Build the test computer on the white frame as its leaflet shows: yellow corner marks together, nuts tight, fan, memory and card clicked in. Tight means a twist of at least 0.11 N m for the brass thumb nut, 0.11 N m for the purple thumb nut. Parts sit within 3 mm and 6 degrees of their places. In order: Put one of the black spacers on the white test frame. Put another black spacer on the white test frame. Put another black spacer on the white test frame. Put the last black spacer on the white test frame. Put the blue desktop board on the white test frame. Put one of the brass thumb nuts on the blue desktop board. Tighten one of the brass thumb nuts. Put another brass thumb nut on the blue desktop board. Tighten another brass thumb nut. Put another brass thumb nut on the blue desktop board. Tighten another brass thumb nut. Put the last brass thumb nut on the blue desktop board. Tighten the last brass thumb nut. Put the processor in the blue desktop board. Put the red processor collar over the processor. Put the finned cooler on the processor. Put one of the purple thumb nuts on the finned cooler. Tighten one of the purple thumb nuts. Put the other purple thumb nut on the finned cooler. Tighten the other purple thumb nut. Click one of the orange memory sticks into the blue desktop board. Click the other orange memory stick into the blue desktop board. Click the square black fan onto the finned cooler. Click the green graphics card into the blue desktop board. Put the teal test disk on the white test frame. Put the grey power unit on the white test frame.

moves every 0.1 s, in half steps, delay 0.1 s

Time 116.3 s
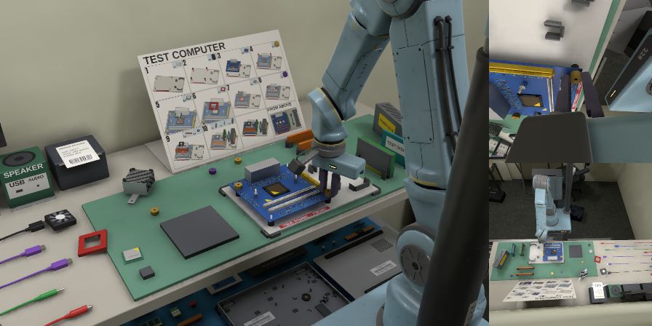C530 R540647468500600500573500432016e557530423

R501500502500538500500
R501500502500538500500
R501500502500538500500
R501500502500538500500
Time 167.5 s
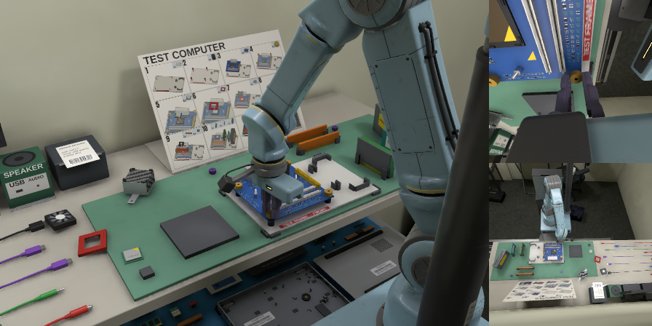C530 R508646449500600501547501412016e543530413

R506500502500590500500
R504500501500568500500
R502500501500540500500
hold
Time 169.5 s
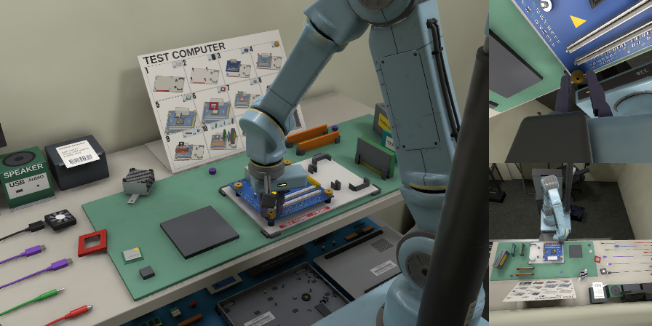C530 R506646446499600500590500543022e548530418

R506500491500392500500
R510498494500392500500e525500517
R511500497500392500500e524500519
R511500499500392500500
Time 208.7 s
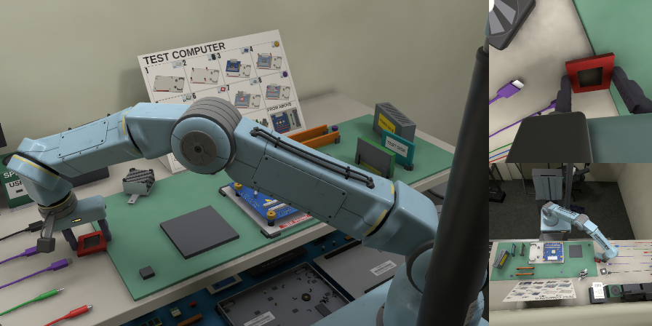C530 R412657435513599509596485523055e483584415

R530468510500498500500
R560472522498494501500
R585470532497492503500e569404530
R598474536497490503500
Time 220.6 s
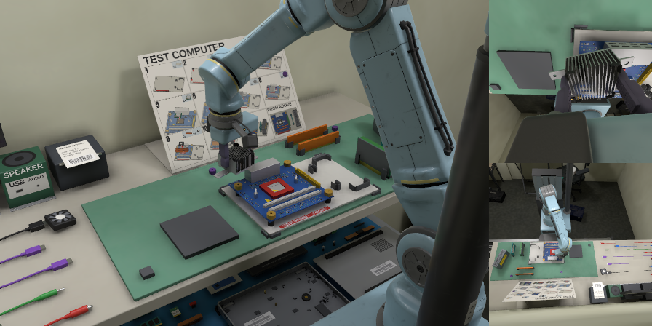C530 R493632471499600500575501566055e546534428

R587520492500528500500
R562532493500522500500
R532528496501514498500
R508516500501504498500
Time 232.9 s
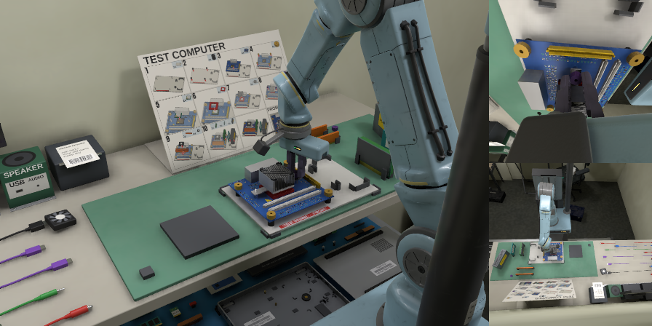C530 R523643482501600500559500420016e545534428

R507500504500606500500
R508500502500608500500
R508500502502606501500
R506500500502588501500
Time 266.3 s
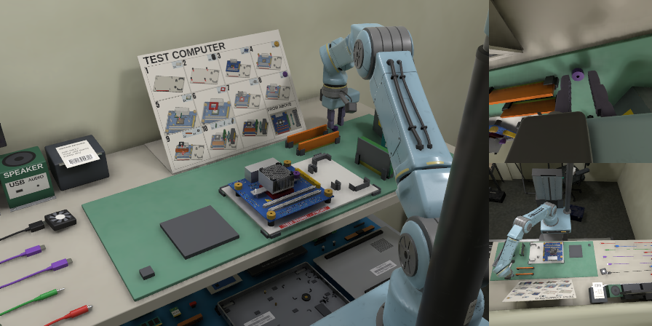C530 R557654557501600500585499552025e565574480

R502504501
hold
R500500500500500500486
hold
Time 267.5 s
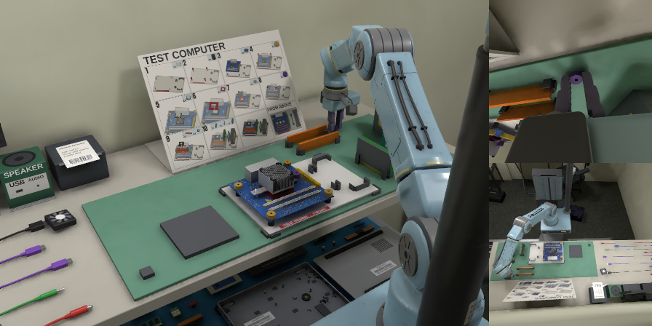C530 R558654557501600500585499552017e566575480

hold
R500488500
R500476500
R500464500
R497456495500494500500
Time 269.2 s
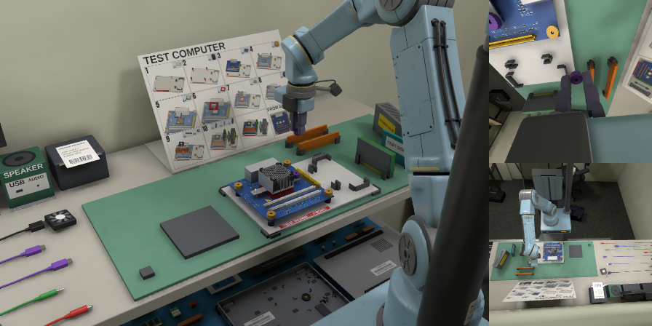C530 R527632507500600500436500577017e566540448

R440484404500406500500
R441488402498406499500e500482467
R439504401498404499500
R443522409498408501500
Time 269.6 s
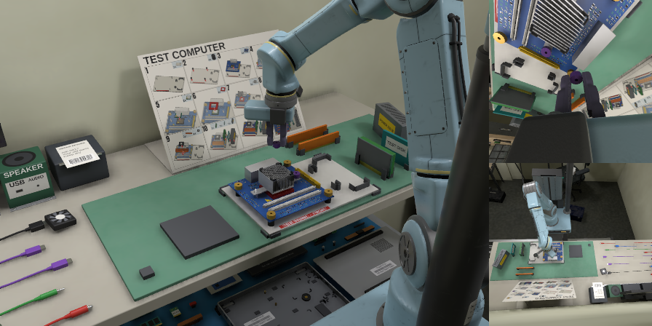C530 R514629485500600501401500514017e566534438

R453538426498418501500
R467548446498434501500
R481546470498462499500
R492532490500488500500
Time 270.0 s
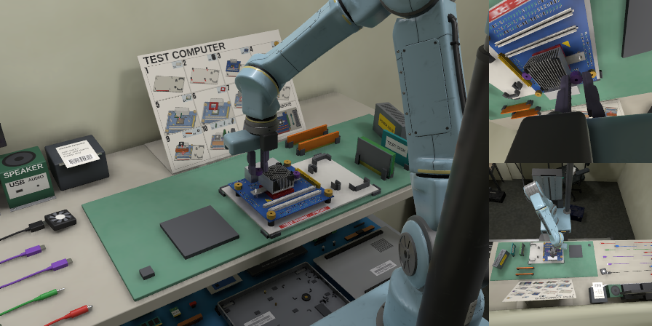C530 R503637468499600499413499450017e562536441

R500516500
hold
hold
hold
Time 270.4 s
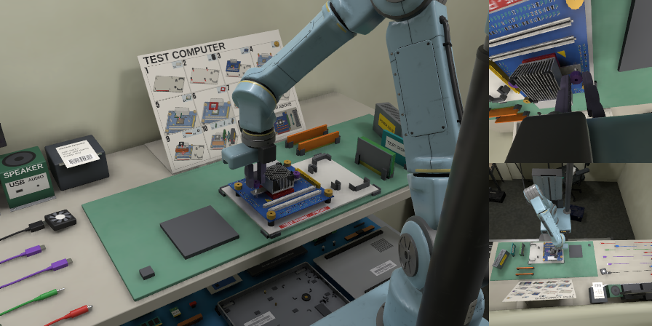C530 R503640467499600499414499448017e561537442

R500500500
R500504500
R500508500
R500510500
R500508500
R500508500
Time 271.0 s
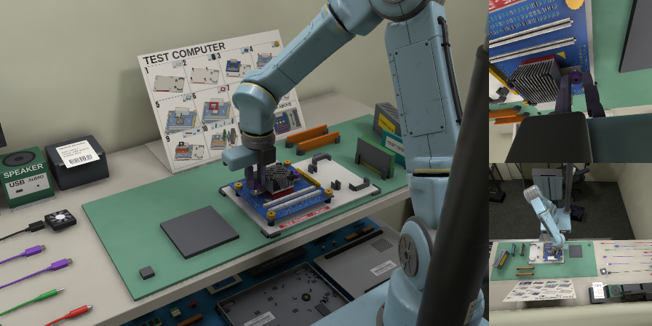C530 R503642467499600499414499448017e561538443

R500508500
hold
hold
R501500498500528500500
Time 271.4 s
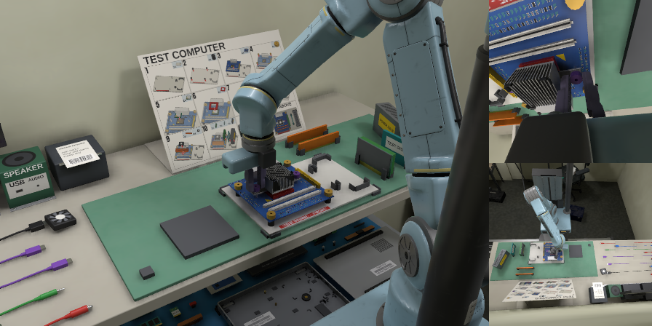C530 R503643467499600499414499448017e560538444

R503500497500558500500
R503500495500582500500
R502500492500600500500
R500500492500606500500
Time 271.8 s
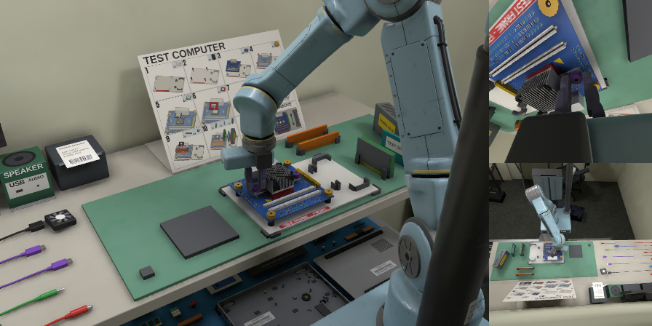C530 R503643466499600499400499495017e557536439

R498500491500606500500
R498500493501610498500
R496500493501608498500
R495500495500608500500
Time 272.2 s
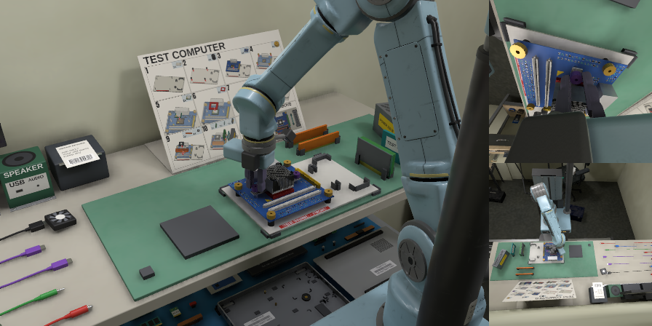C530 R503643465499600500429500571017e552534433

R495500497500606500500
R493500496501610498500
R492500498501610498500
R492500500500608500500
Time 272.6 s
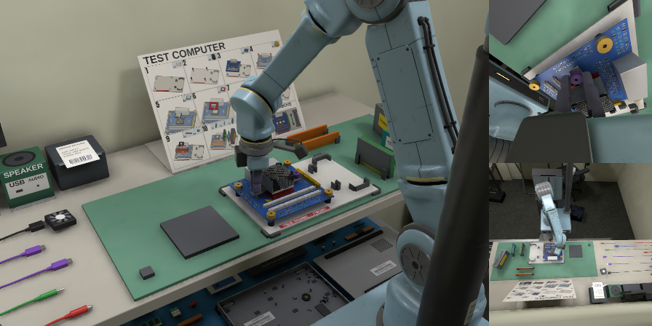C530 R501643464499600500494500600017e549534430

R493500502500606500500
R493500502500608500500
R495500505500608500500
R495500505500608500500
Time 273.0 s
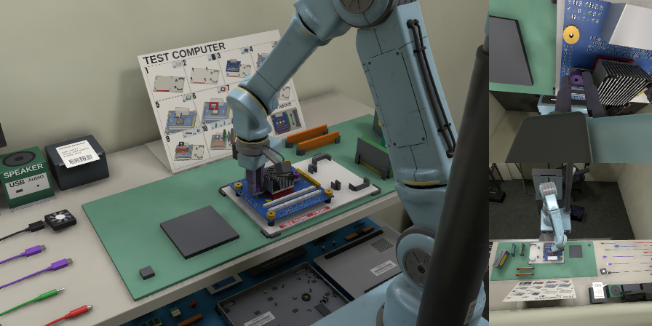C530 R500643465500600500570500572017e544534426

R496500507500608500500
R498500508500608500500
R500500508500608500500
R500500506500608500500
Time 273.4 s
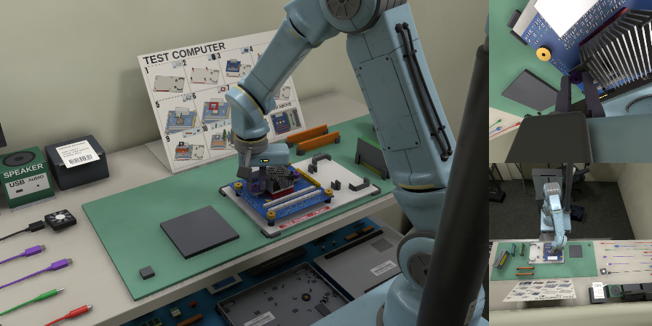C530 R499643466500600501600500497017e539534423

R502500507500606500500
R505500505500608500500
R505500505500608500500
R507500504500610500500
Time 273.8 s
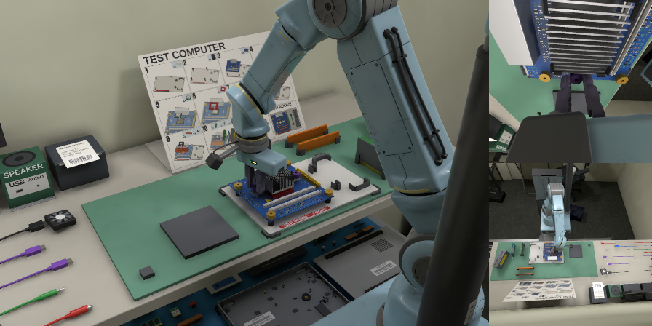C530 R500643468500600501565500424017e535535420

R508500502500604500500
R506500502499590502500
R504500501500568500500
R502500501500538500500
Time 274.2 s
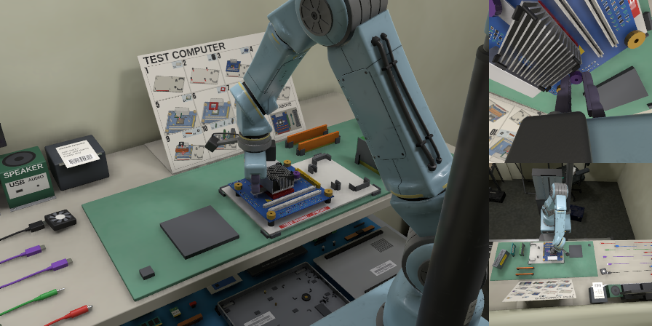C530 R502643469500600501487501401017e529536415

hold
hold
R499500502500500500510
R499500502500496500504
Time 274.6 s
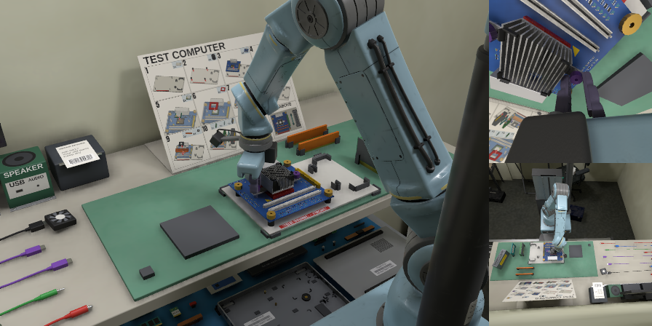C530 R502643468501600501476501403017e529536415

R499500504500472500500
R498500501500444500500
R494498500500418500500
R492494498500400500500
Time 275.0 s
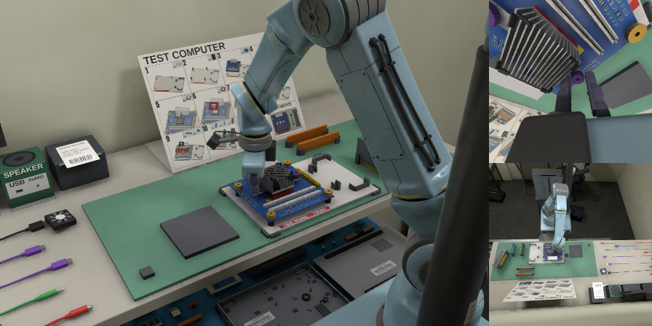C530 R502643469501600501497501400021e530536416

R490494497500392500500
R491494496500392500500
R494496492500394500500
R496496491500394500500
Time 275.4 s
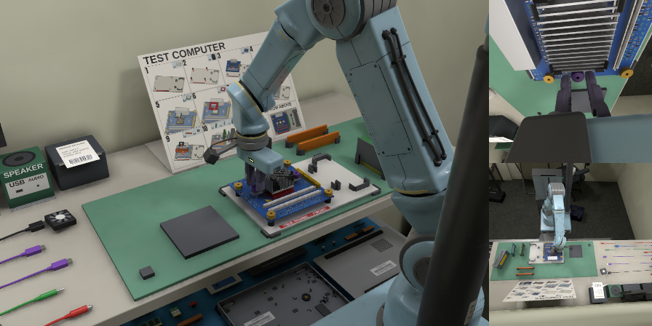C530 R499642468500600501577500437021e536534420

R496498491498392499500
R498498491498392499500
R501500490500392500500
R503500488500392500500
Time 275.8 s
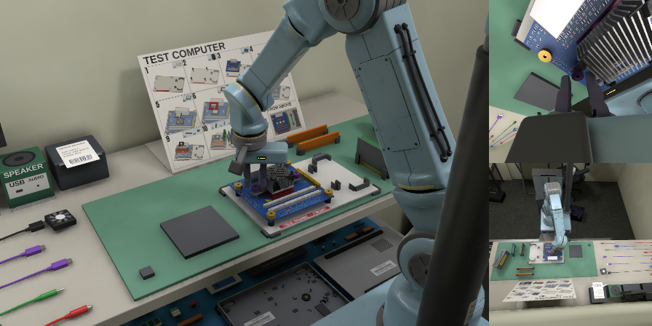C530 R499642466500600500599500514021e541534423

R504500491500392500500
R506500493500392500500
R508500494500392500500
R509500496500392500500
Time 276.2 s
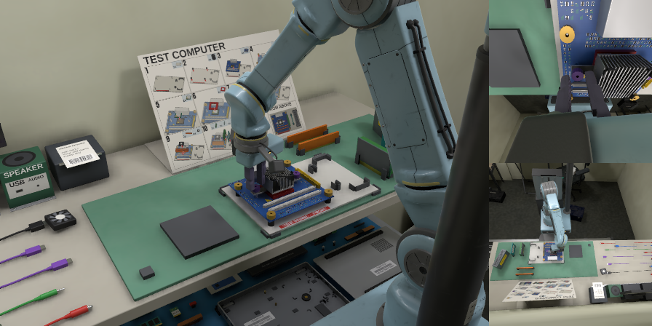C530 R500642464500600500564500577021e544533425

R511500497499392502500
R511500499499392502500
R510500503500390500500
R509502504500392500500
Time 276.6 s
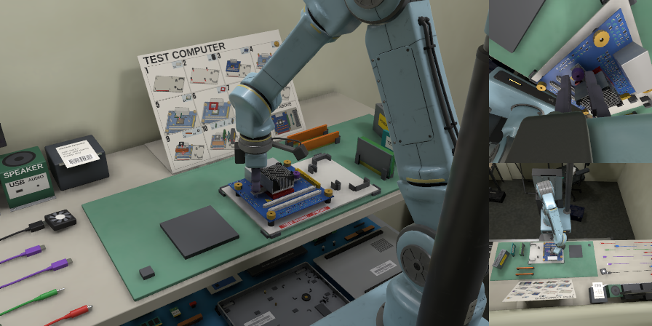C530 R502642463499600500487500599021e549533428

R509506506500392500500
R507506506500394500500
R504506507500392500500
R504506509500392500500
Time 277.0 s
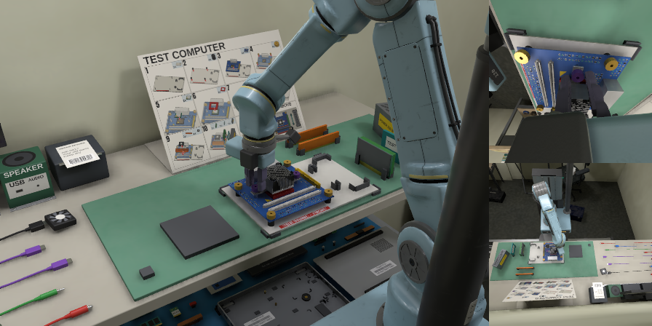C530 R503643465500600500418500557021e553534433

R501506511500392500500
R499502510500396500500
R500500508498410499500
R498500506498432499490
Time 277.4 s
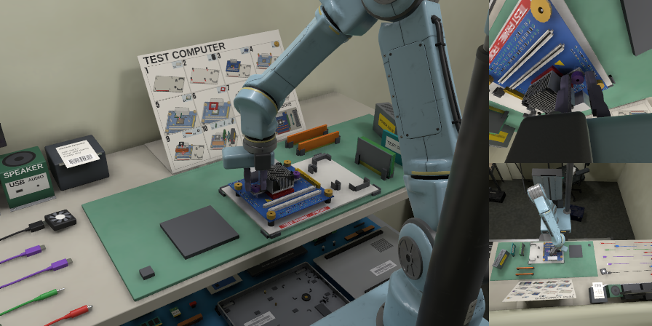C530 R504643467500600500404500470021e559537441

R497500503499462502500
R496500499500492500500
R501500498500526500500
R501500496500556500500
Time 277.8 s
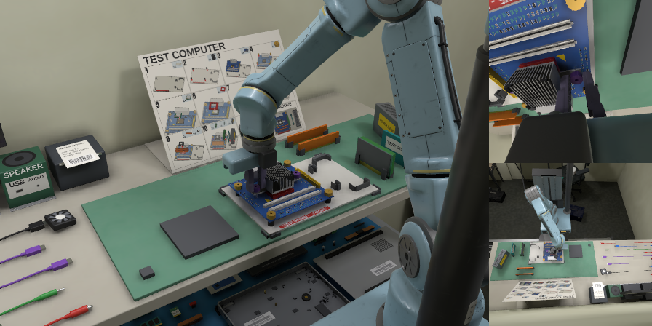C530 R503643467499600500414499449017e559537442

R502500494500584500500
R502500492500602500490
R500500492500606500500
R498500491500608500500
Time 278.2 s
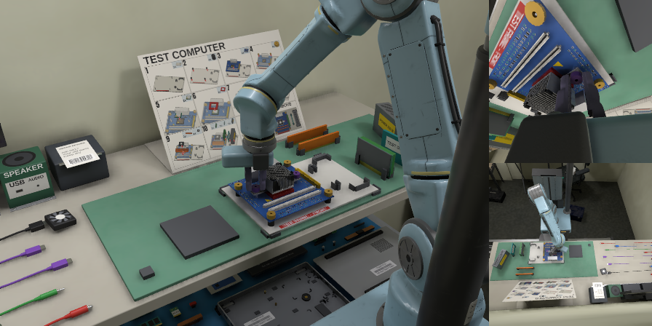C530 R503643466499600500401499516017e555535436

R498500493501608498500
R496500493501608498500
R495500495500608500500
R493500496500610500500
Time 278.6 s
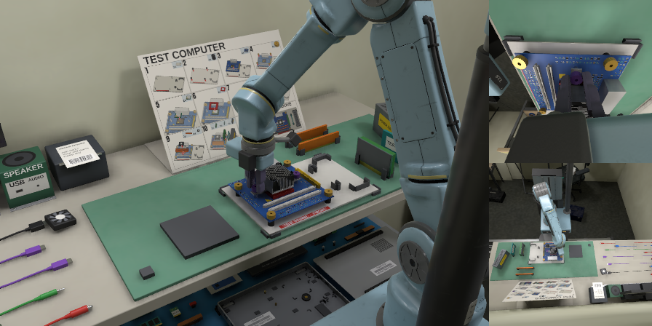C530 R503643464499600500436500577017e551534432

R492500498500610500500
R492500498501606498500
R492500500499608498500
R493500502498608499500
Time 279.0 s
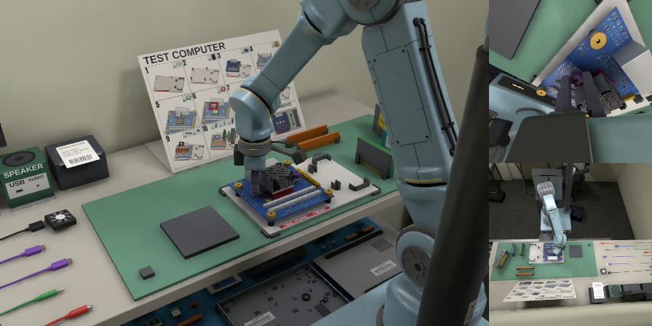C530 R501644464500600500525500597017e545534427

R493500504500610500500
R495500505500608500500
R497500505500606500500
R496500507500608500500
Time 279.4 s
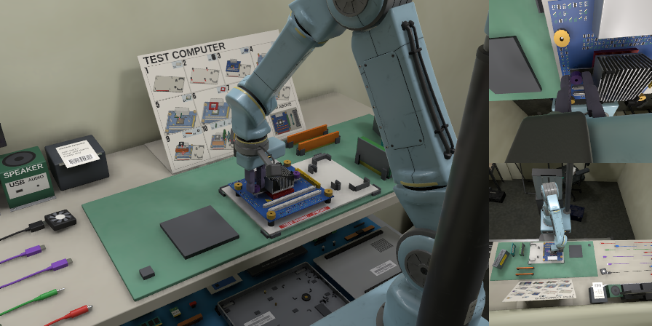C530 R499644465500600500588500547017e540534424

R498500508500608500500
R500500508500608500500
R502500507500608500500
R502500507500610500500
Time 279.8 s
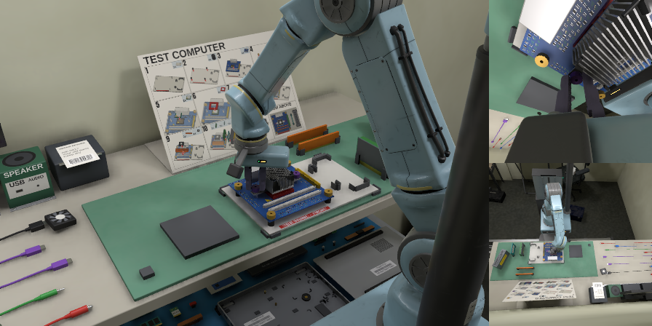C530 R499644467500600501597500477017e537534422

R505500505500608500500
R505500505500608500500
R507500504500610500500
R508500502500604500500
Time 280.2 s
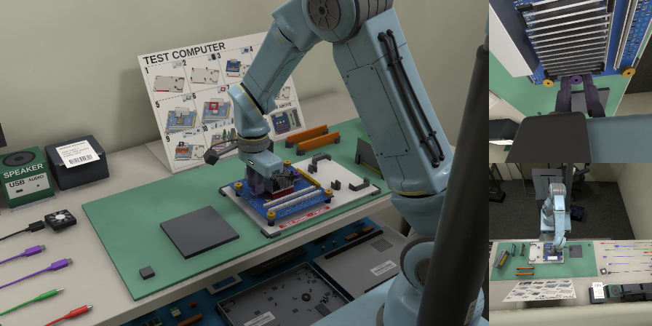C530 R501644468500600501539501408017e531536417

R506500502500592500500
R504500499500568500500
R502500501500538500500
hold
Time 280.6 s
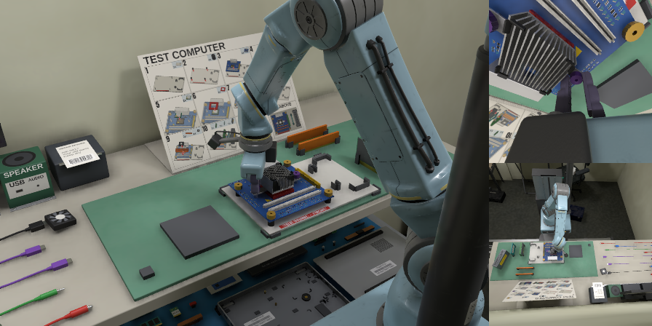C530 R502643468501600501478501402017e528536414

hold
R499500502500500500510
R499500504500496500504
R499500504500472500500
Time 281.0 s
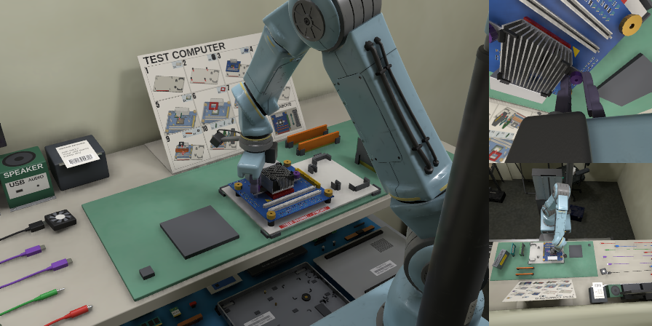C530 R502643469501600501476501403021e528536414

R498500501500444500500
R494498500500418500500
R490496497500398500500
R491494496500392500500
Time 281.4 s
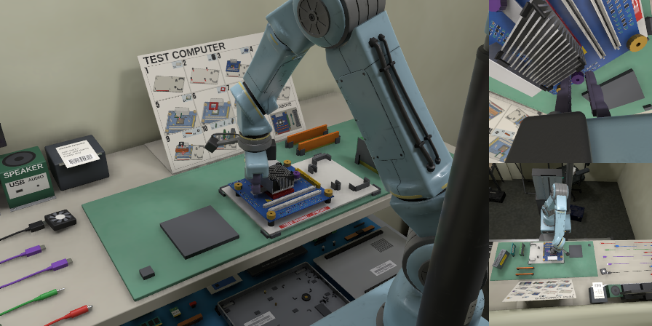C530 R501643469500600501525501403021e532535417

R491494494500392500500
R493494494500394500500
R494496492500392500500
R496498491500392500500
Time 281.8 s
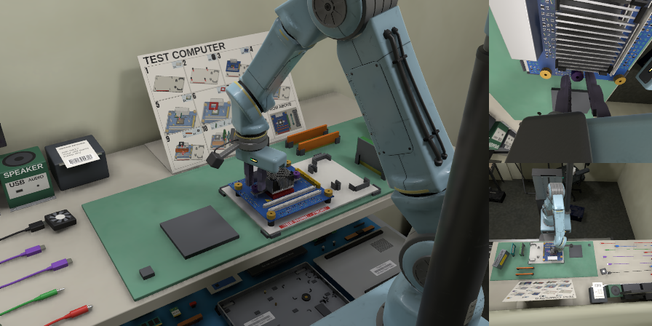C530 R499642468500600501583500445021e536534420

R499500489500392500500
R501500490500392500500
R503500490500392500500
R504500491500394500500
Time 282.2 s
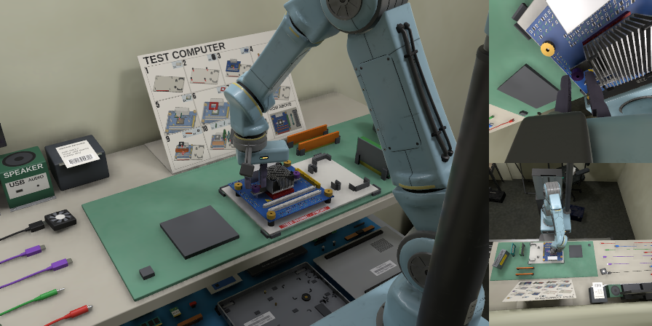C530 R499642465500600500594500534021e541533423

R506500493500392500500
R508500494500390500500
R510500494500394500500
R511500497500392500500
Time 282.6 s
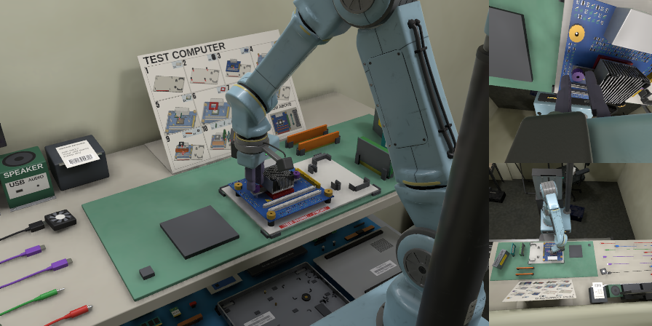C530 R500642464500600500538500592021e546533426

R510500501500390500500
R510500503500392500500
R509502504500392500500
R509504506500392500500
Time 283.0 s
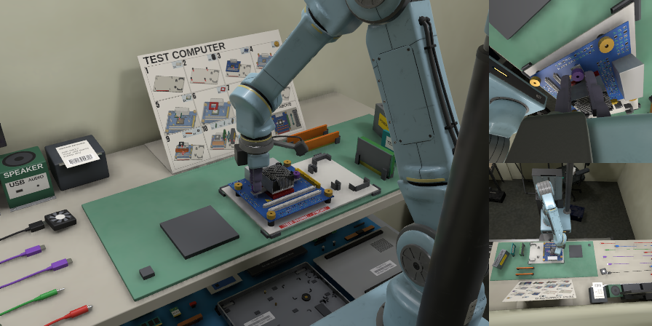C530 R502642464500600500457500590021e551533430

R507506506500394500500
R506508508500390500500
R506506510500392500500
R501504511499392502500
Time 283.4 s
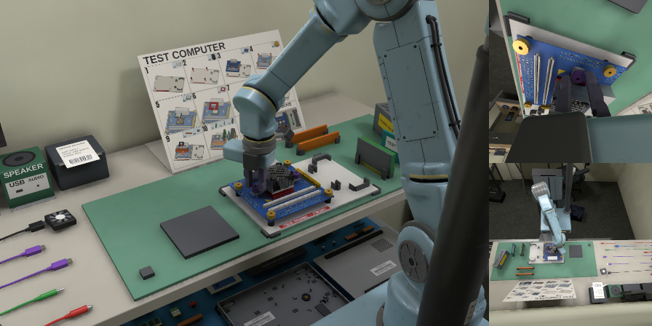C530 R504643465500600500404500529021e555535436

R499502510499394502500
R498500508500410500500
R497500505500432500490
R495500503500462500500
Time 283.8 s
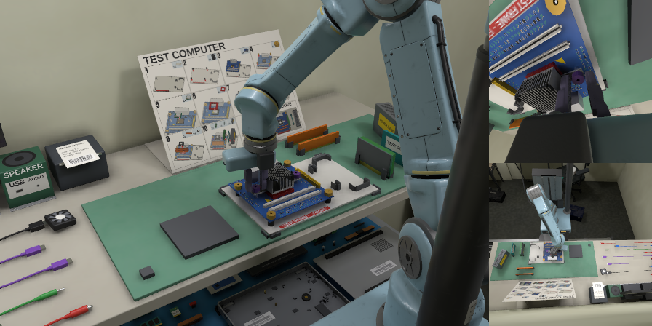C530 R504644467499600500410499457021e559537441

R498500499498492499500
R501500498498528499500
R501500496500558500500
R502500494501582498500
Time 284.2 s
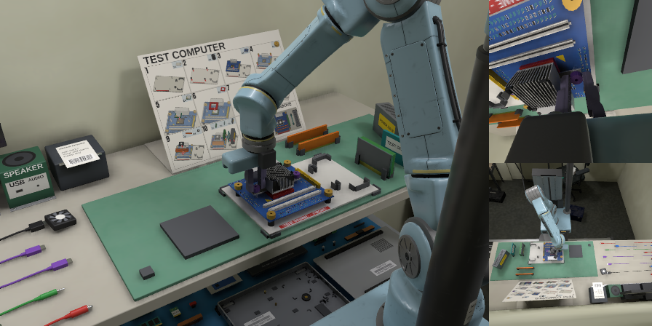C530 R503644467499600499408499461017e558536440

R502500492501602498490
R500500492500608500500
R498500491500608500500
R496500493501608498500
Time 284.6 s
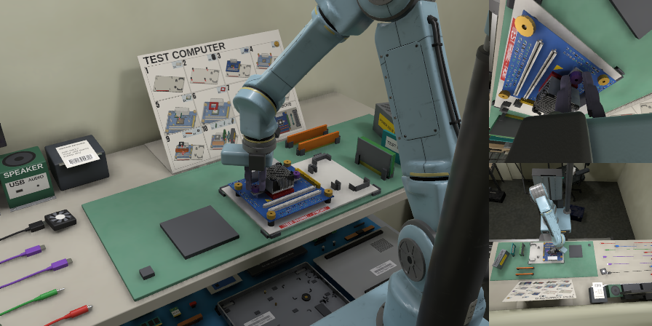C530 R503644465499600499407499535017e553535435

R496500493501608498500
R493500494500608500500
R493500496500608500500
R492500498501608498500
